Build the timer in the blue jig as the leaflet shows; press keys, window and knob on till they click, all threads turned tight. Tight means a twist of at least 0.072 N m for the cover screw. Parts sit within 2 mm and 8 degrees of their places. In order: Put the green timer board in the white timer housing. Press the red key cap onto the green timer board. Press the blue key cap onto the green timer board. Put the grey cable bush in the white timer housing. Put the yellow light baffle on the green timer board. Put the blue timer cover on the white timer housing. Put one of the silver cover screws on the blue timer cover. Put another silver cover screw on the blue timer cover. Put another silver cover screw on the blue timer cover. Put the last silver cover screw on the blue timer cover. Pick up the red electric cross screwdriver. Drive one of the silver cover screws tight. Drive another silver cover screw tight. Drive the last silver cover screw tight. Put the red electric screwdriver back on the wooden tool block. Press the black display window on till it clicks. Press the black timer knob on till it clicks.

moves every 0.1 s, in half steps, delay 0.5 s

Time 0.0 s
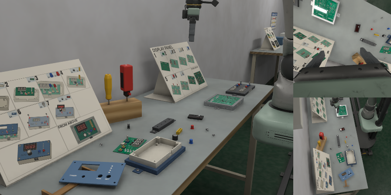C516 R550524558497600504487503401110e619452498

hold
R497500492500494502500
R489500483502484502500
R481502466505468505500
R468504448507450507460
R464508437511438508460
R457514429514434510472e532494509
R457520428513434508500e513498492
R454526424515434508500e507500495
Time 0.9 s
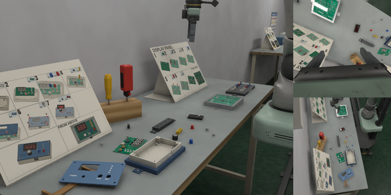C516 R548524556495600505495505400110e621452498

R455534426517434508500
R454538424517434508500
R454544422521434507500
R454548422523436507500
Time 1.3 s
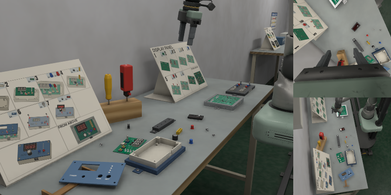C516 R540527541485599509541514410067e629450502

R454552422523436505500
R454558424525438504500
R457562426527440504500
R456564424529440504500
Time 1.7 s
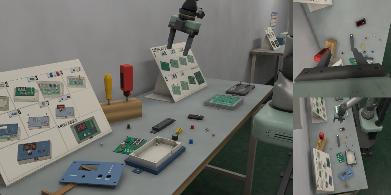C516 R529534524475596512578528444067e629451499

R455566426529442504500
R457566429529444504500
R460568431531446504500
R460570431533446501500
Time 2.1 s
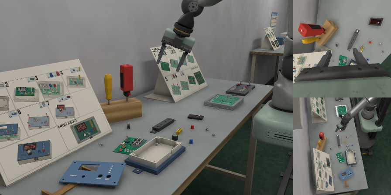C516 R519547507465592516593537494067e622453488

R460572431535448501500
R460574433535448501500
R462574435535450501500
R465572440535454501500
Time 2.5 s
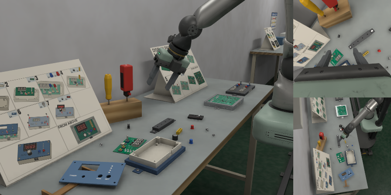C516 R510561491455587519584534543067e613460476

R472558449531462502500
R481540466520474501500
R489520483510486502500
R495506495
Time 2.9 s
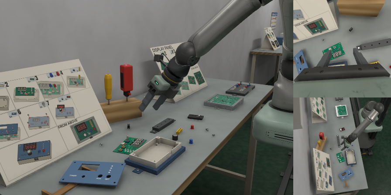C516 R501578476447582521558517579067e604471462

hold
hold
R500502502
R498510502
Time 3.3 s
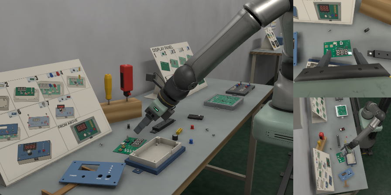C516 R496589466441577523536501593067e599484449

R494520503
R490532503
R488540504
R490540503500500498500
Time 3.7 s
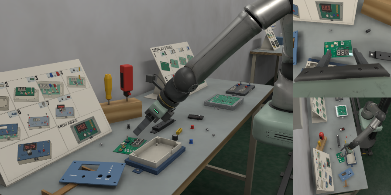C516 R495589466440576523535500594067e599485448

R492532503
R494520503
R498510500
R498504500
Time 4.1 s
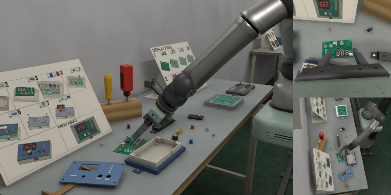C516 R494595467440576523536500593067e597488447

R498502500500500500460
R500502500500500500460
R502500500500500500460
R502500500500500500490
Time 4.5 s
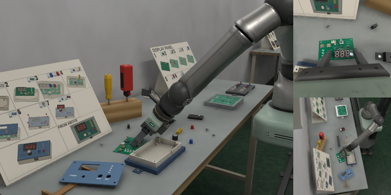C516 R492601467440577523536500593067e592493446

R500498500500500500490
R500492500500500500490
R500482500
R500470500500494500500
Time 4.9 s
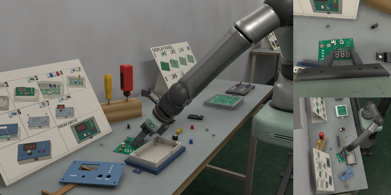C516 R492601467440577523536500593049e592494446

R500460498500486500500
R501458496500468500500
R503462492500452500500
R506468489500440500500
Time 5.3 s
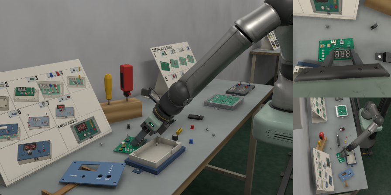C516 R492600467440577523536500593049e592493446

R508472485500434500500
R508478483498440500500
R506482483498448498500e469472622
R506486483498452498500e471484616
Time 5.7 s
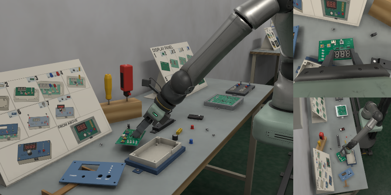C516 R492592466437577512518500598049e593485453

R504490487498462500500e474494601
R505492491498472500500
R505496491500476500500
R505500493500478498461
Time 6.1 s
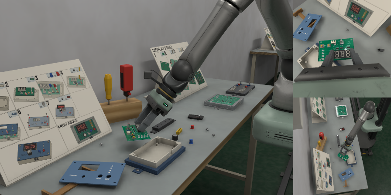C516 R494587464437577486478499598049e588472478

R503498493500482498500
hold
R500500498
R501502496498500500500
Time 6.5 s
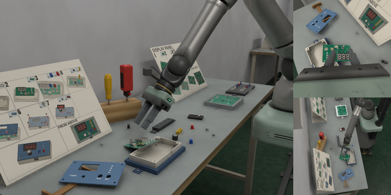C516 R495584460444577468450500587039e583470499

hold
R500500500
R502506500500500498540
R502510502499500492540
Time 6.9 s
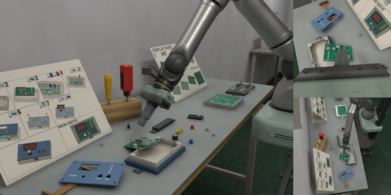C516 R496584460449577462440500580000e579473515

R497506508496504486540
R491498522491508481527e468576638
R496500517486508476500
R495504519484508472500
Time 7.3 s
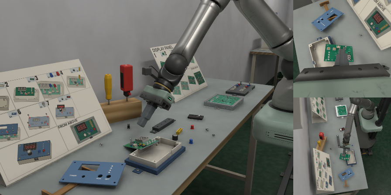C516 R496584459449577462440500580000e579473514

R498506514484506474500
R499504510489504481500
R499502506492502489500
hold
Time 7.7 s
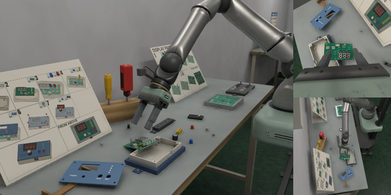C516 R495585462457581460444511582067e573484535

hold
R500500500
hold
hold
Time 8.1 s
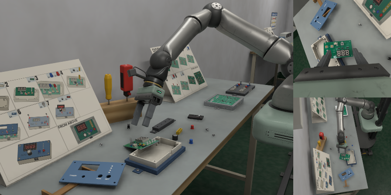C516 R495586465469583453451528582067e570498551

R501510496500500500495
R501520494
R501530492
R503538492
R502536490502500500500
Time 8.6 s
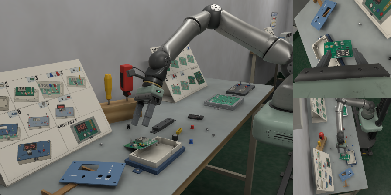C516 R495586465470583453451529582067e570500552

R503530492
R501520494
R501510496
hold
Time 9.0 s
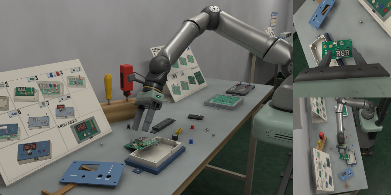C516 R495591464470583452451529582062e568501551

R500500502500500500460
R500500502500500500460
R500500500500500500460
R500500500500500500490
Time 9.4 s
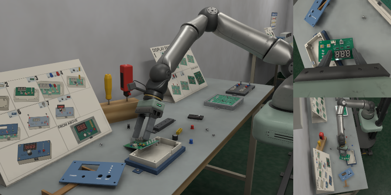C516 R495597462470583453451529582062e566503547

R500498500500500500490
R500492500500500500490e501504504
R500484498
R500476498500492502500
R503470493500480502500
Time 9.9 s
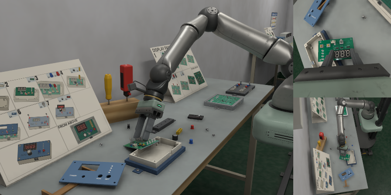C516 R495597462470583453451529582049e565503547

R504478489503464504500
R506486483503450508500
R507490477501442510500
R509492476501436510500
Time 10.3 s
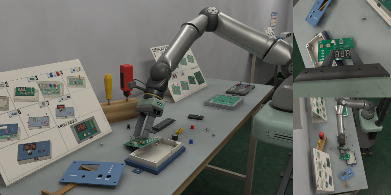C516 R495595462470583453450529582049e566503548

R509496476501434510500e475572494
R510496474499434510500e473568482
R510498474498434510500e471556468
R508498475496434511500e472544458
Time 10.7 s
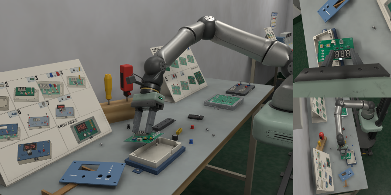C516 R497590459482583447426524563049e565511554

R508498475496436511500e473540451
R510500474496436511500e474538445
R510500474493434509500
R509502476491434507500
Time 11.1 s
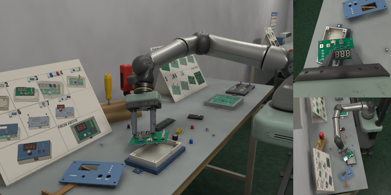C516 R499589453504583444403517519049e559527552

R509502476491436505500
R509504476493438505500
R507510479492444503500
R506516485494456501500
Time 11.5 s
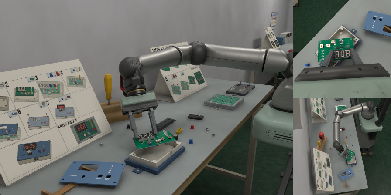C516 R501589448525582448405509469049e553536542

R503518493496474501500
R502516498498490502500
hold
R500502500500500500500
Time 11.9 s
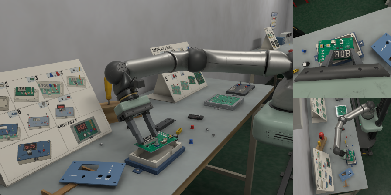C516 R503589443545580460431503428049e548541524

hold
hold
R498504500500502500500
R498508498
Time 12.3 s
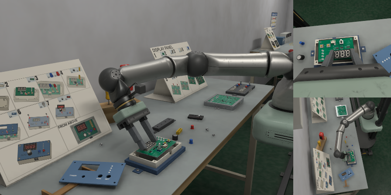C516 R503593441551579466444500417049e547543514

R498512498498502500500
R500514500
R500516502e500516502
R500514500
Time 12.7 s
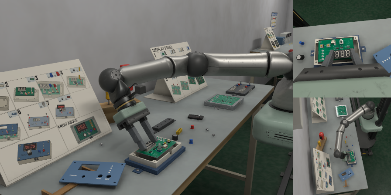C516 R503593441551579466444500417049e547543514

R500510500
hold
hold
R500504500500500500510
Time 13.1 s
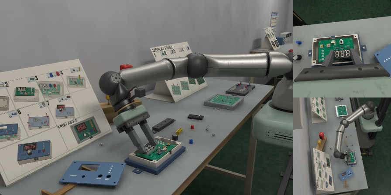C516 R503596441550579464443499418049e547545514

R500504500500500500509
hold
hold
R500496498
R500486498
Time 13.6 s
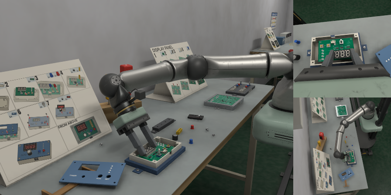C516 R503597441550579464443499418049e547546514

R503474506505502503500
R511464519509502509500
R525464535517502518500
R540474555528504526500e519436588
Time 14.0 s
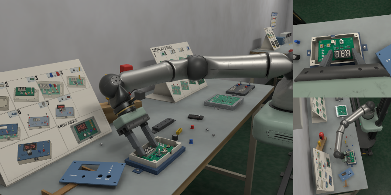C516 R503597441551579464443499418058e547547514

R553482571535506533470e528424593
R558486578538508537500e537414586
R560492580538508537500
R560496580536506537500
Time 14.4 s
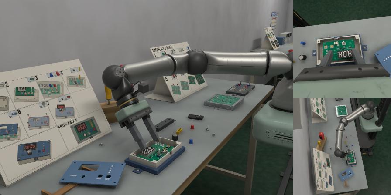C516 R505591444546583468442501418058e547542518

R560496580536506537500e549412541
R563498582536506537500e550414527
R561502582536508537500e548418513
R560502580536508539500e544424500
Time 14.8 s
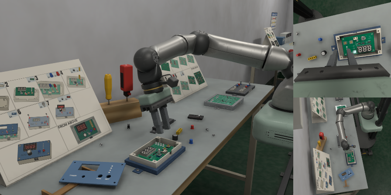C516 R516588460521597491437506423028e553525538

R558504578534506541500e536434487
R555506575532506540500e527446476
R545506560527506532500e512466472
R532504540520504523500
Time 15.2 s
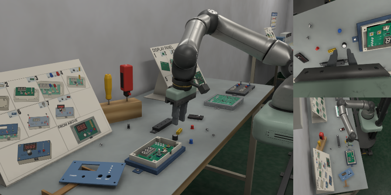C516 R530587478491598517431507428028e564505548

R517502522512502512500
hold
R500502502
hold
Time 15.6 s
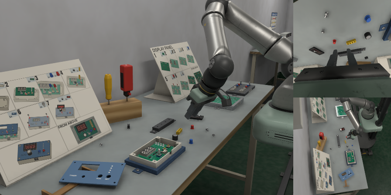C516 R542588495464584541426502433028e573490546

R500500500
R498504500
R498514502
R497526505
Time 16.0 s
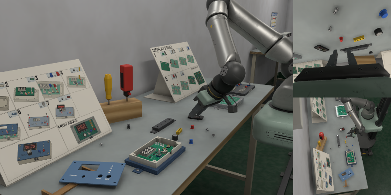C516 R546589499458577548425500434028e573488542

R493538509
R493540509e476534504
R495536507
R495526505
R496516503
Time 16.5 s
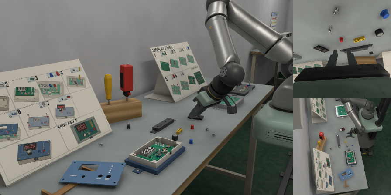C516 R545590499458577548425500434028e572489542

hold
R500502500
R500500502500500500472
hold
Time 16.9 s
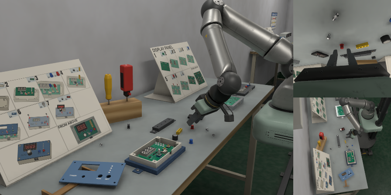C516 R544599501458577548425500434028e568495542

hold
hold
R500500498
R500494498
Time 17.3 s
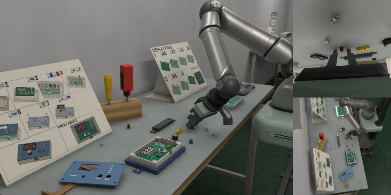C516 R543601501458577548425500434028e567497542

R497486494500498500500
R489476479500494500500
R478470461500488500500
R467470440500482500500e496492476
R459472427500478500500e490500471
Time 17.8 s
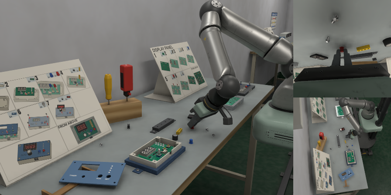C516 R543601501458577548425500434009e567496542

R454476420500476500500e485502464
R453478416498474502500e484504460
R453484414498474502500e482508460
R453488414500474500500e482512458
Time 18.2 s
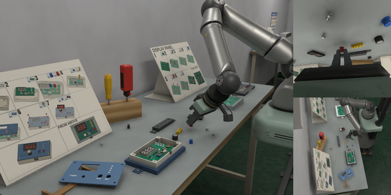C516 R542597498457577546427500432009e568493540

R453494414500474500500e480518459
R454500418498474500500e480522460
R460508431498478500500e481524466
R470514446500482502500e482524472
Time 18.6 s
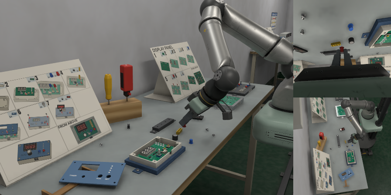C516 R531590479449577537442500419009e565493532

R481516466500488502500
R491514483
hold
R500504500
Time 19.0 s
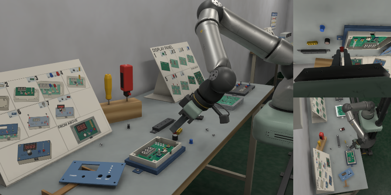C516 R522589462443578528457500410009e560497523

hold
R500500500
hold
R500502500
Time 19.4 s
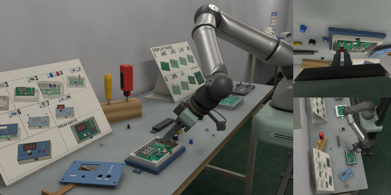C516 R516592452440577521467500406009e557501518

R500504500
R500506500
R500508500
R500510500498500500500
R500514500
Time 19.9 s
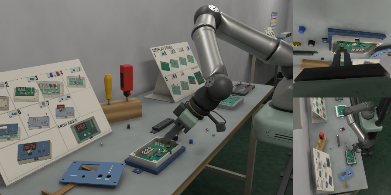C516 R516592452440577521467500406009e557502518

R498516500
R496516501
hold
hold
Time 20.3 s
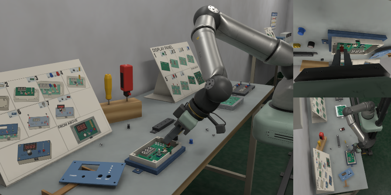C516 R516594452440577521467500406009e557502517

R498508500
R500502500500500498510
R500500500500500498506
R500500500
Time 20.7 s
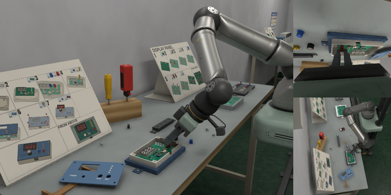C516 R516595452439577521467499406010e556503517

hold
R500498500
R500492500
R500482502
R505470503e510484511
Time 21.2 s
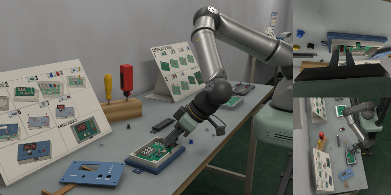C516 R516595452440577521467500406016e557503517

R511460506e514478514
R525464517e519470519
R541472528500500502513e522468525
R558488538e522472527
